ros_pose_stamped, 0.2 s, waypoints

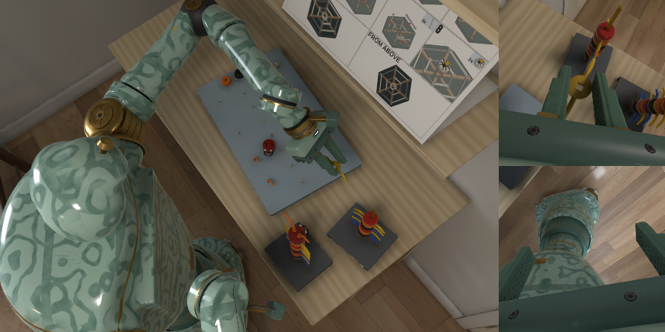R 282 -159 292, 0 0 -100, 0 -100 0, 110. L 527 128 268, 51 -45 -73, -66 -75 1, 25. Base. Camera 399 -243 1187, -6 40 -92, 99 -10 -11
right_pose: {position: {x: 0.2817, y: -0.1591, z: 0.2922}, orientation: {x: 1.000, y: 0.000, z: 0.000, w: 0.001}}
right_gripper: {position: 0.1100}
left_pose: {position: {x: 0.5274, y: 0.1276, z: 0.2678}, orientation: {x: 0.871, y: -0.326, z: 0.343, w: 0.132}}
left_gripper: {position: 0.0245}
base: {forward: 0.0000, left: 0.0000, turn_left: 0.000}

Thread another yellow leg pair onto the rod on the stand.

right_pose: {position: {x: 0.2817, y: -0.1594, z: 0.2928}, orientation: {x: 1.000, y: 0.000, z: -0.001, w: 0.001}}
left_pose: {position: {x: 0.5551, y: 0.0775, z: 0.2934}, orientation: {x: 0.876, y: -0.304, z: 0.352, w: 0.127}}
left_gripper: {position: 0.0147}
base: {forward: -0.0001, left: 0.0001, turn_left: 0.000}
